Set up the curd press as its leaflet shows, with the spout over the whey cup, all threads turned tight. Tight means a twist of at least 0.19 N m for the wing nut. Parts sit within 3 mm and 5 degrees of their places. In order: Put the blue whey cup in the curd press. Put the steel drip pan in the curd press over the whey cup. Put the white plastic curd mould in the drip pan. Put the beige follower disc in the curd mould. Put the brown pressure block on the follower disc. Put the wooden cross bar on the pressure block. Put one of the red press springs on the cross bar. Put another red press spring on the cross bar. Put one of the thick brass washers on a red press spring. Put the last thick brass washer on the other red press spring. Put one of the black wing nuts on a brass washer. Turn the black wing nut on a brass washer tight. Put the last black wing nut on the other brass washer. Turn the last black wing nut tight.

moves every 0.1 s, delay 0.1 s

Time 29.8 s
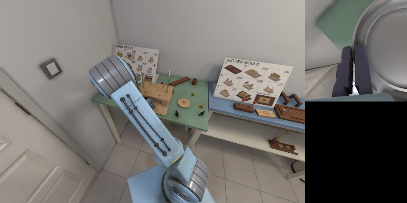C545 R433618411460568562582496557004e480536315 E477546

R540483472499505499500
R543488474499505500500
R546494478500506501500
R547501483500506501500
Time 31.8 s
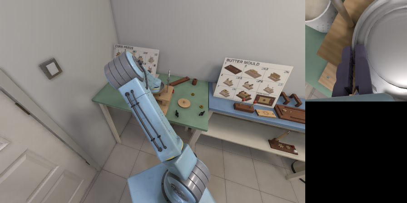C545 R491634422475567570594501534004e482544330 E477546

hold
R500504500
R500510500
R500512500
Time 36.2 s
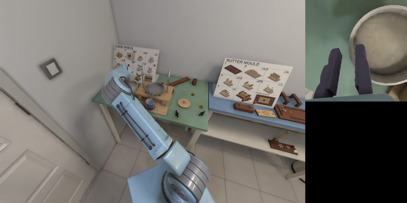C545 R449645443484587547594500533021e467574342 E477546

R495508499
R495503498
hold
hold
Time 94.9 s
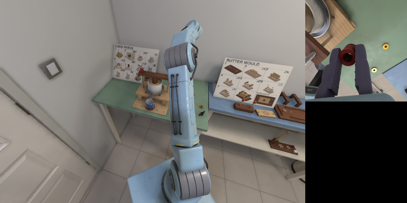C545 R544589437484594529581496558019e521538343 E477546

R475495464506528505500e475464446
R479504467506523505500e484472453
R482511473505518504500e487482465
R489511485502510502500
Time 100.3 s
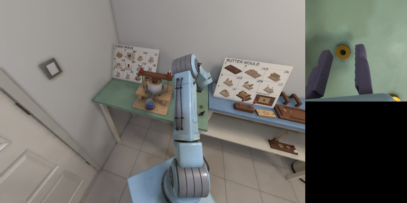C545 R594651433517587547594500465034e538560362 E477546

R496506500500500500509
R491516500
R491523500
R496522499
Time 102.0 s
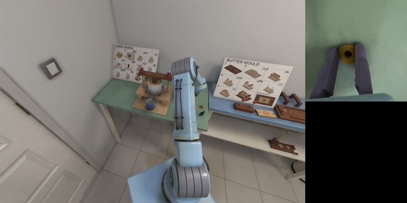C545 R590661433517587547594500465024e537564365 E477546

R500490500
R500481500
R500471500
R500473500
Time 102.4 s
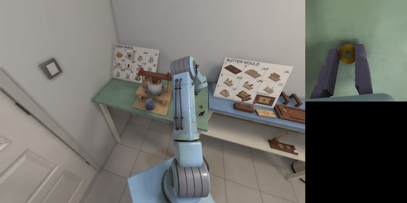C545 R590655433517587547594500465023e535560362 E477546

R500487500
hold
hold
hold
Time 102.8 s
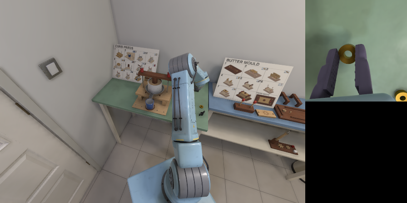C545 R590650433517587546594500465023e534559361 E477546

R490479498500498500500
R480457495500495500500
R475448493500494500500
R476450494499494501500
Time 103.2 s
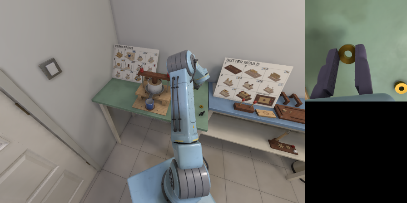C545 R584638432515587548595500470023e529549355 E477546

R476451495499494500500
R475449494500494500500
R474451494500494500500
R474452494499494500500
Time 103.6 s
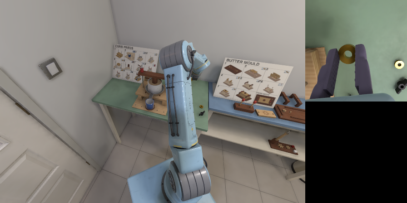C545 R575619430511587548597500478023e523541346 E477546

R471454494500494500500
R467456493500494500500
R462462491500494500500
R456469490500494500500
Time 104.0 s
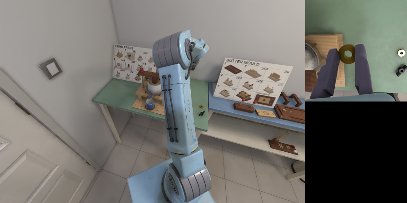C545 R560596426506587549599500488023e515530331 E477546

R451480488500494500500
R449491488500494500500
R457503490500495500500
R470511493500497500500
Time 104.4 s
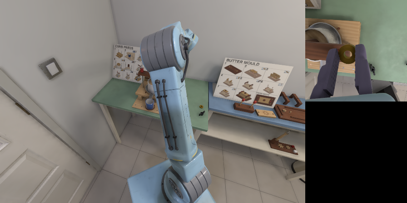C545 R539589421502587550600499497023e508526321 E477546

R484509497500498500500
R495503499
hold
hold
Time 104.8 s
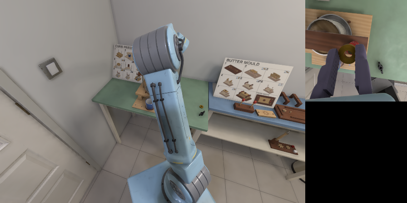C545 R533592420501587550600499499023e506525320 E477546

R500504500
R500507500
R500507500
R500505500
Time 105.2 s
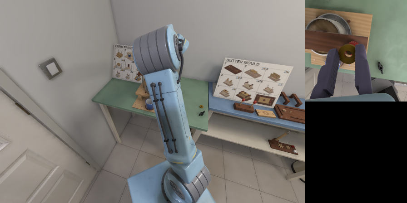C545 R533594419501587550600499499023e506526320 E477546

R500503500
hold
hold
hold
R500508500
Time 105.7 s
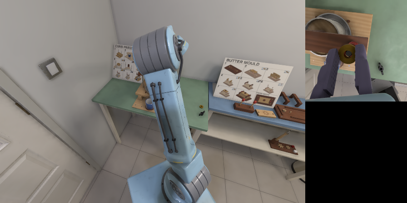C545 R533595420501587550600499499023e506526321 E477546

R500515500
R500512500
hold
hold
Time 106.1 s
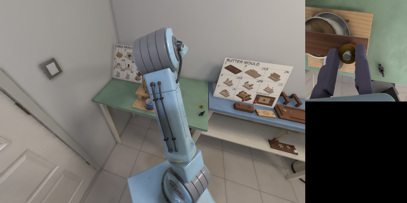C545 R533599420501587550600499499023e506527322 E477546

hold
R500501501500500500515
hold
R500500500
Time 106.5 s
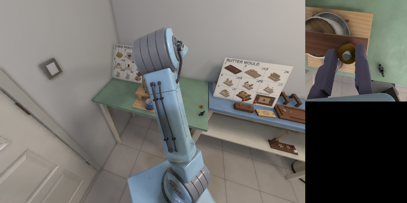C545 R533599420501587550600499499037e506527322 E477546

hold
R501496500
R504491500
R504483500
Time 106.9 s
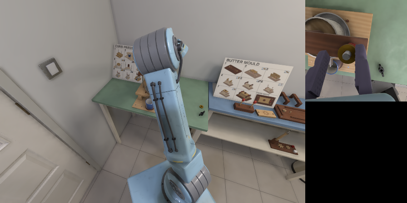C545 R533598420501587550600499499039e506527322 E477546

R502474500
R511477497500501500500
R531491491500503500500
R546503487499505501500
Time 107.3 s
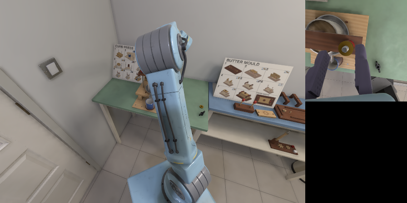C545 R538589419502587550600499498039e508525319 E477546

R549509485499505501500
R547514486500505500500
R545518486500506500500
R542523487500506500500
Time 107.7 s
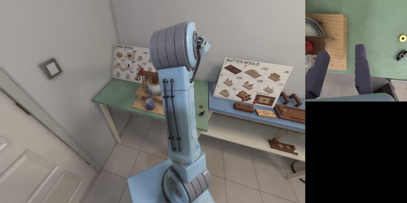C545 R561595412505587549599500489039e518523321 E477546

R541528487500505500500
R537532488500505500500
R534535489500506499500
R530538491500505499500
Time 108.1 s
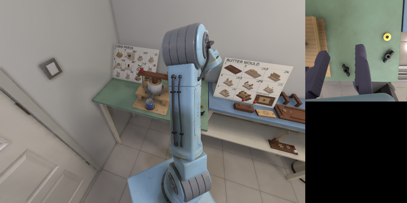C545 R576607407509587549598500482039e524525326 E477546

R528542492500505500500
R526543492500505500500
R524543492500505500500
R524543492500505500500
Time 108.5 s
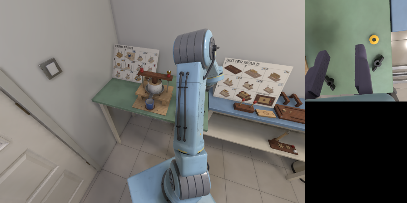C545 R589628403513587548596500473039e535532337 E477546

R525542492500505500500
R525543492501504500500
R525543492501504500500
R519533494500504500500
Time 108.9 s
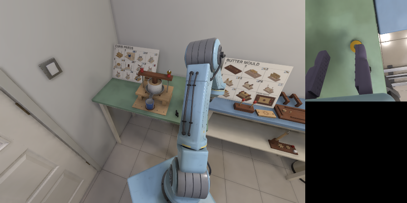C545 R600647400516587547594500467039e547541346 E477546

R509515497
hold
hold
hold
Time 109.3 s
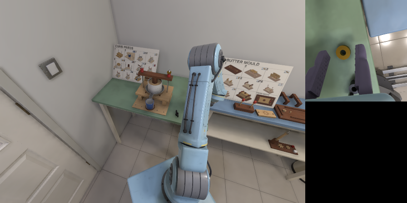C545 R603651399517587547594500465039e549543348 E477546

R494512500500500500504
R489522499
R491525500
R497519499
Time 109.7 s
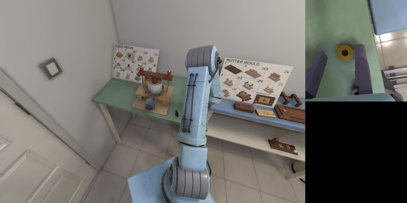C545 R600657399517587547594500465043e548546351 E477546

R497512501
R494505503
R495501502
hold
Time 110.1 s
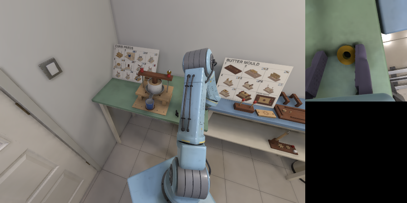C545 R598661399517587547594500465043e546551355 E477546

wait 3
R500500500500500500460
R500500500500500500460
R500500500500500500460
R500500500500500500463
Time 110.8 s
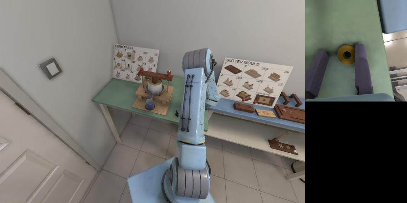C545 R598661399517587547594500465036e546550355 E477546

hold
hold
R500497500
R500490500
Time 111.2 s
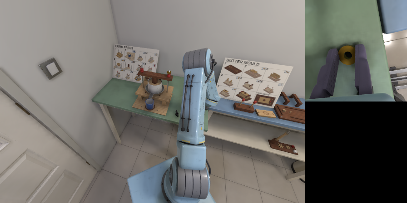C545 R598661399517587547594500465023e546550355 E477546

R500481499
R500471499e498479482
R500474500
R500487500
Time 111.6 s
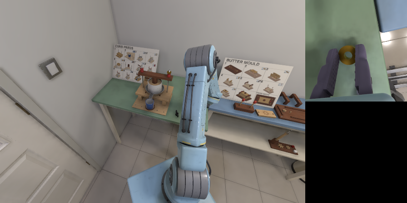C545 R598652399517587547594500465023e545543348 E477546

hold
hold
hold
R486483502500497500500
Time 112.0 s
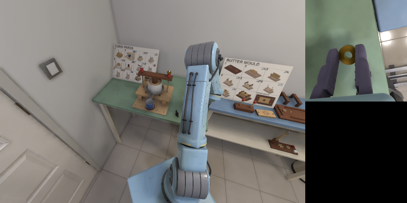C545 R598650399517587547594500465023e545542348 E477546

R471465502499494500500
R464457501499493500500
R465459502499493500500
R466460503499493500500
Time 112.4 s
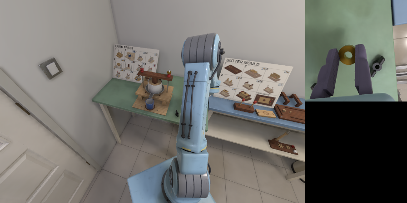C545 R586636400513587547596500473023e540533339 E477546

R465459502499493501500
R466460502499493501500
R466460502499493500500
R465460503499493500500
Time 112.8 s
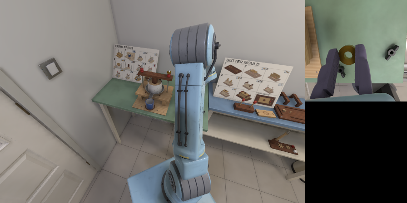C545 R569615401507588547599500485023e526523323 E477546

R466460503499493500500
R465461504500493500500
R463463505500493500500
R459466509500492500500
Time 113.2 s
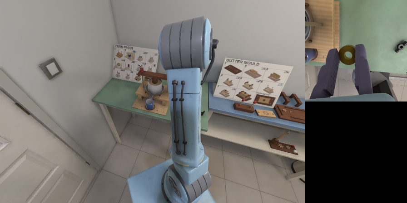C545 R553598402502588547600500496023e519519312 E477546

R457470512500492501500
R456476515500492501500
R454481518500492500500
R453488522500492500500
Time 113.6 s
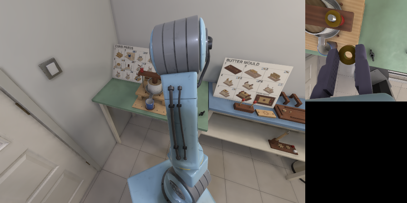C545 R537588407497588547600500507023e516518309 E477546

R453493524500492500500
R454498526501492500500
R453501527501492501500
R454504527501493501500
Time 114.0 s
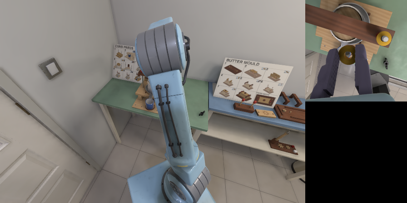C545 R516585418491588547598500519023e508522314 E477546

R455504528501493500500
R455504528502493500500
R457506527502493500500
R466511521501494501500
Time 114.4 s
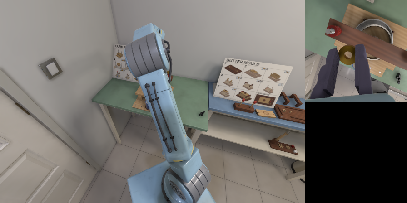C545 R494588432486587547595499530023e498532327 E477546

R476515515501496501500
R488510508
R497503502
hold
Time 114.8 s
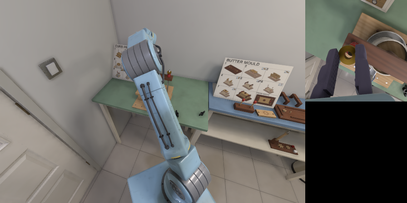C545 R487592436483587547594500533023e496536331 E477546

hold
R500503500
R500507500
R500508500
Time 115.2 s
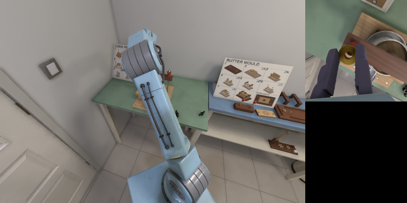C545 R487594436483587547594500533023e496537331 E477546

R500506500
hold
hold
hold
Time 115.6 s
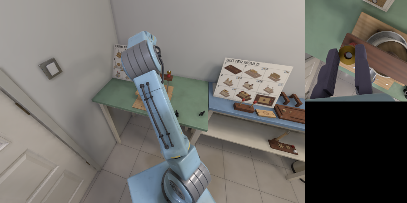C545 R487595436483587547594500533023e495537331 E477546

R500508500
R500515500
R500511500
hold
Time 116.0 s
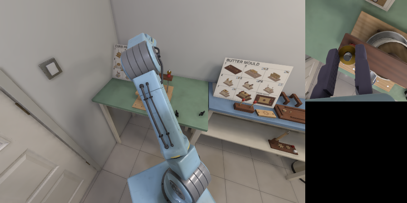C545 R487599436483587547594500533023e495538332 E477546

R501500500
hold
hold
hold
R500500500500500499515
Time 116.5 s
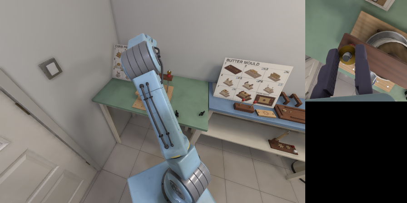C545 R487599436483587547594500533023e495538332 E477546

hold
hold
hold
R501497500
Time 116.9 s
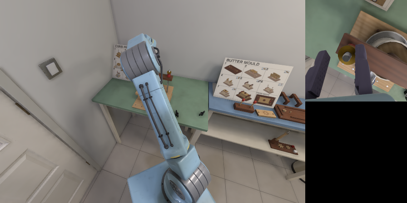C545 R487599436484587547594499533039e495538332 E477546

R503492501
R504483501
R502474501
R509478493499503501500
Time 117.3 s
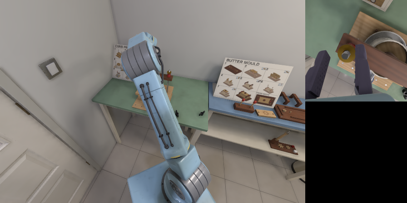C545 R488594436484587547594499533039e496536331 E477546

R526494479498508501500
R538507469497511500500
R540510466497512500500
R540511466497513500500
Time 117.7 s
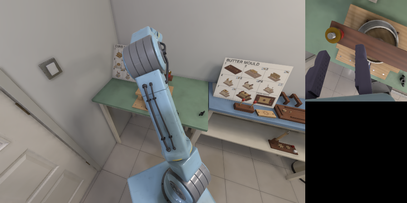C545 R500592426489588546598501522039e499529322 E477546

R540510466497513500500
R540510466497513499500
R540510467497513499500
R541512468498513500500
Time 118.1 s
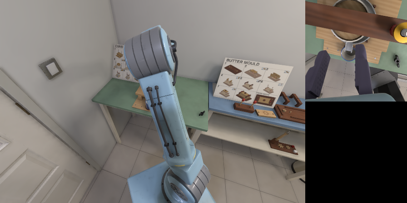C545 R516596413497590544600501505039e502524315 E477546

R541514469499513500500
R542517471499513499500
R542519473499513499500
R543521476499514499500
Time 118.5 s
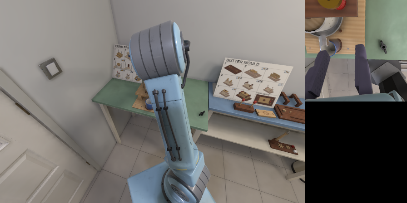C545 R536603398507590542598501482039e508520308 E477546

R542523478499514499500
R542526481500513499500
R541528484501513499500
R542529485501513499500
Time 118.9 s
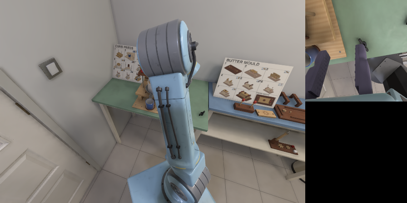C545 R555614389516590540593500463039e512521313 E477546

R540531487501513498500
R541532489501513498500
R540532490501513499500e526510527
R535528490502511499500e525509523
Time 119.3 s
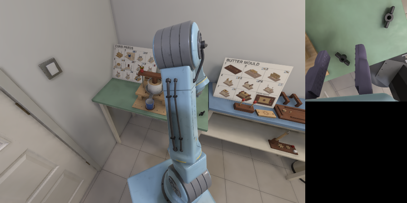C545 R573628384526589537583499445039e522524324 E477546

R525520493502507499500e523506515
R518514495501505499500
R516513495501505500500
R516514495501506500500
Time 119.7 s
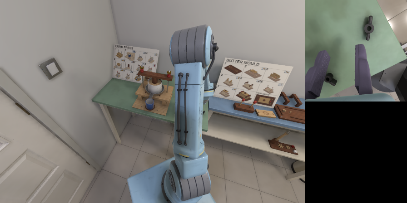C545 R584636381531588535576499436039e532527330 E477546

R522519494501507499500e489522530
R529524493502509498500e487532540
R528520494503508498500e494529534
R516510496502504499500e498516518
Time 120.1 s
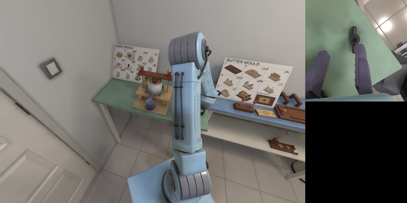C545 R594645378536587533568500427039e529538344 E477546

Re498505505
hold
hold
R494510502
